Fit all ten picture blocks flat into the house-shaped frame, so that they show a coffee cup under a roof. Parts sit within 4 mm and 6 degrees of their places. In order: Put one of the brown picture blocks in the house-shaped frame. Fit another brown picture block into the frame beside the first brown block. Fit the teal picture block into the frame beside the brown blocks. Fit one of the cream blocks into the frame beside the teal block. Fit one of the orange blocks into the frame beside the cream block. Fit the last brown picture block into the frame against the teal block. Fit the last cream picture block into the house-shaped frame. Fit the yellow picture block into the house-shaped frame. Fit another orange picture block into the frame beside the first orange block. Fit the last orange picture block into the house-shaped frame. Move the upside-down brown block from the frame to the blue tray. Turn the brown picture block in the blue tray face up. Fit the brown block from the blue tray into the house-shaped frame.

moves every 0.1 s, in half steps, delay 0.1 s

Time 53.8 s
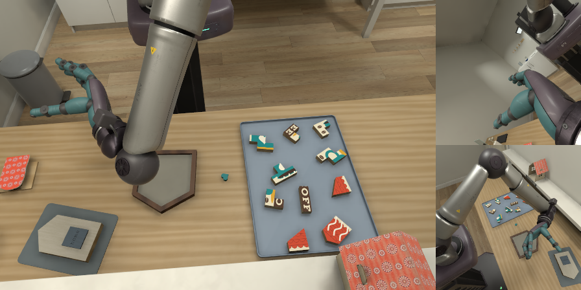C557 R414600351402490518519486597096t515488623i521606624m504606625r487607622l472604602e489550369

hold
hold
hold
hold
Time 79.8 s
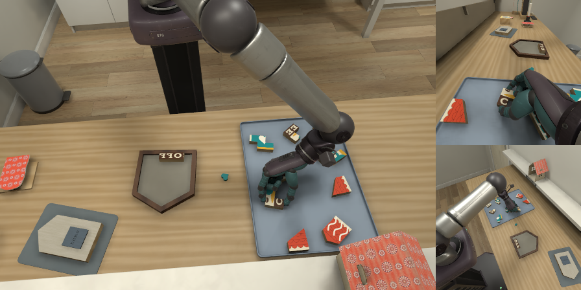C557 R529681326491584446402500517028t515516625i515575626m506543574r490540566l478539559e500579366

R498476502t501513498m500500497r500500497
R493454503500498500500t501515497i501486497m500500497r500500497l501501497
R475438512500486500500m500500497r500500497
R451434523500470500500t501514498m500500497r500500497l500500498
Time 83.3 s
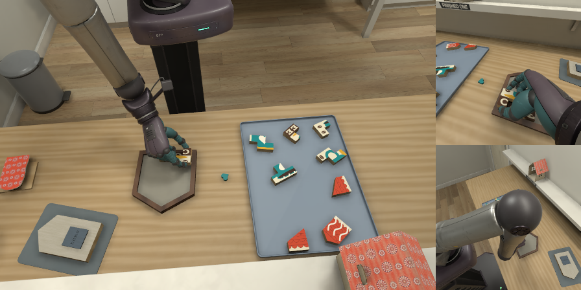C557 R468675356555583500500501400028t515516624i514573625m506545563r490543556l478542551e429548369

R500508500
R500510502
R495510505
R493510507
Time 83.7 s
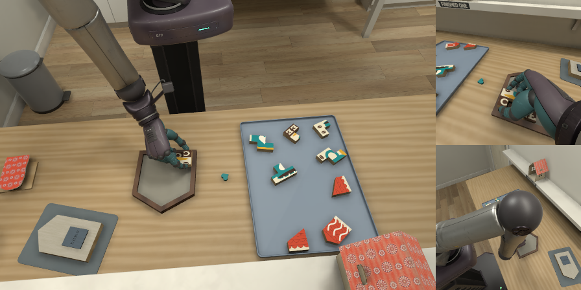C557 R469676356555583500500501400028t514516624i514573625m506545563r490543556l478542551e429549369

R491510506
R493512505
R497512504
R504510503
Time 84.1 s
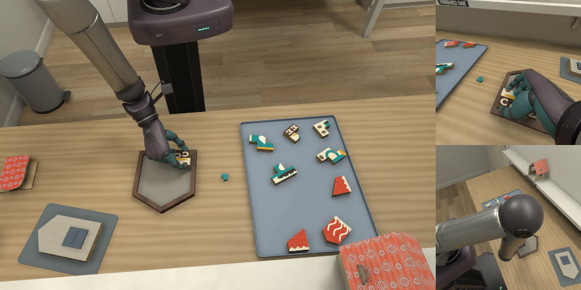C557 R467678357555583501500501400028t514516624i514573625m506545563r490543556l478542551e428551368

hold
hold
R502500502
hold
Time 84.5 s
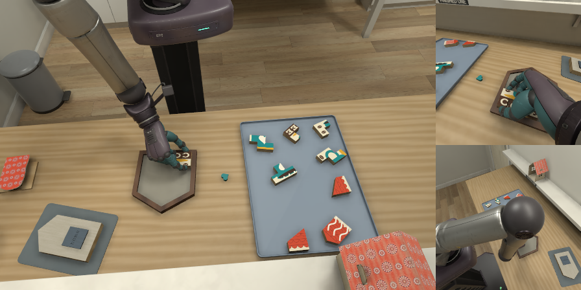C557 R468679357555583501500501400028t514516624i514573625m506545563r490543556l478542551e428552367

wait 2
Rt500508500i501494500m500500501
Rt500497502i500509502m500499504r500499502
Rt501484501i500521501m500499506r500500503l501499502
Rt501477499i500529497m500500506r500497506l500499503
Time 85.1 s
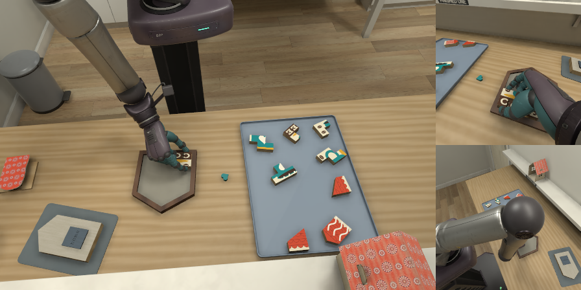C557 R468679357555583501500501400032t514515626i514579627m506544565r490543557l478542551e428553367

Rt501477497i501522496m500500506r500499505l500499504
Rm500500505r500499503l500499503
Rt500493498m500499504r500500502
Rr500500502l500500502
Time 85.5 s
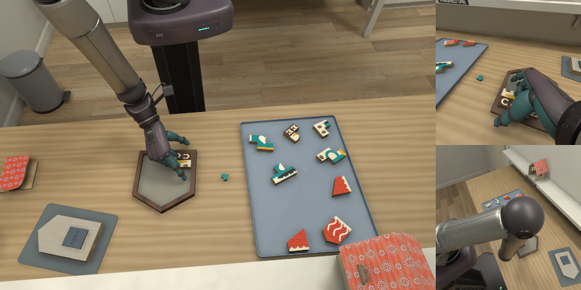C557 R468679357555583501500501400070t515490623i515605624m506544573r490541562l478540556e428553367

Rt500498500r500500502
Rr500500502l500500502
hold
Rr500499501l501500501
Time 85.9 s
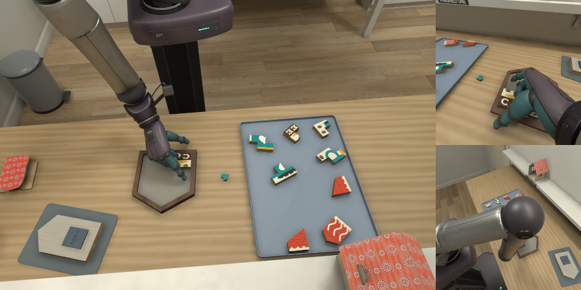C557 R468679357555583501500501400072t515487623i515606623m506543574r490541565l478540558e428553367

R502486502500498500500t500512502i500483500r500499501l501499501
R506464503i500481497l501499501
R525446509500484502500t500513500i500484492
R555440519499460504500t500509496i500490487
R590446529499432506500t500510490i500496492
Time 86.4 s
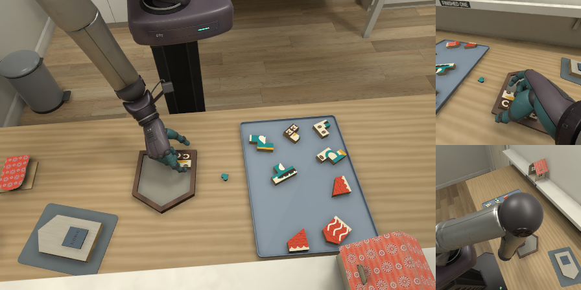C557 R469676357555583501501501400050t515500625i515586620m506543574r490540566l479539559e429548369

R617458537497408507500t500511484i500497493e580444509
R633472542494394509500t500508496i500497499
R640484545492386509500t499499501i500498498
R644494548492384509500t500501496
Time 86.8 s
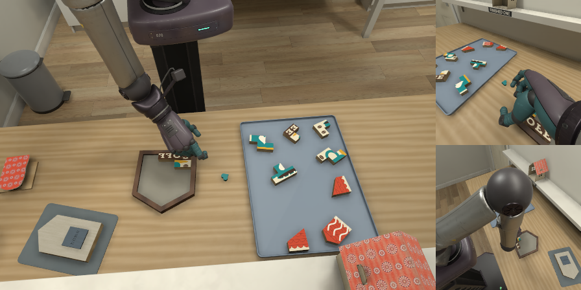C557 R484668362547585522541500409033t516514612i515579610m506543574r490540566l479539559e439539371

R643502550490384508500t500502496i500499499
R641512549488388508500t500501495i500501499
R635524548489392506500t499500500i500498499
R614538542491412504500t500503500i501495498m500500498r500501498l500501498
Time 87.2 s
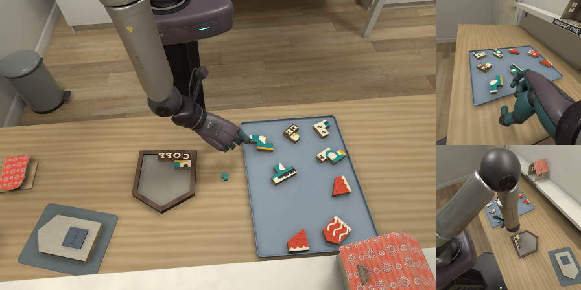C557 R505668370524589540586500449031t516515610i516578609m506543574r490540566l479539559e458538369

R581550532494440501500t500500501i500499500m500501500r500501500l500501500
R547550521496466501500t501500497i500503500m500500501r500500501l500500501
Rm500500501
R505518505
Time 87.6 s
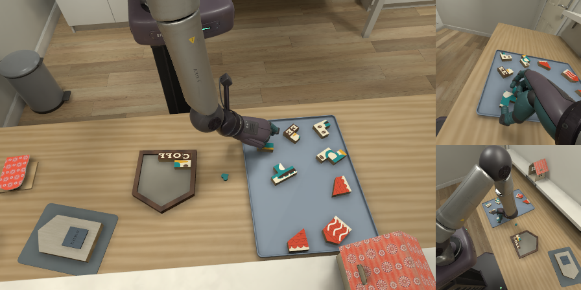C557 R520675375506590542599500486030t515515610i516577608m506544574r490541566l479540559e475544367

hold
hold
hold
hold
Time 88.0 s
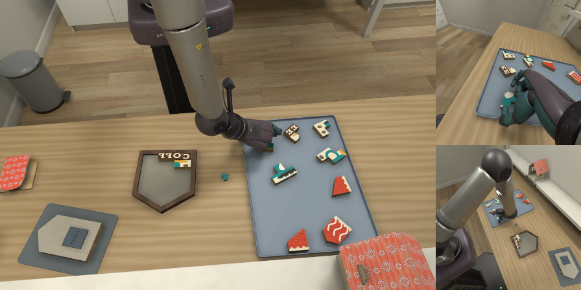C557 R521678376505591542599500489031t516515607i516579608m506544574r490540567l479539560e476546367

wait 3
R496498501
hold
hold
R498514502
R500528500
R500536500
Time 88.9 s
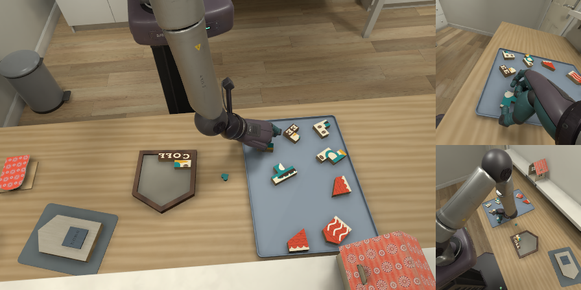C557 R520678376505591542599500489031t516515607i516579608m506544574r490540567l479539560e476546366

R500532500500500498500
hold
hold
R498502502
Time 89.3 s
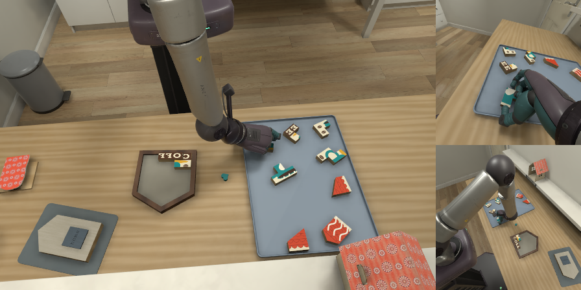C557 R521683376505591542599500489031t516515607i516579608m506544574r490540567l479539560e476551364

hold
hold
Rt500505499i500495500
R498498502498500502500
hold
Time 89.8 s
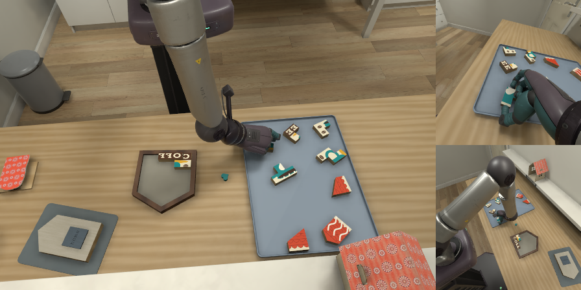C557 R521683376505591542599500489030t516516607i516578608m506544574r490540567l479539560e476552364

Rt501500500i500499500
Rt501502499i501496498m500500499r500500499l500500499
Rt500505499i501494498m500500497r500500497l500500497
Rt500507498i501492497l501500497
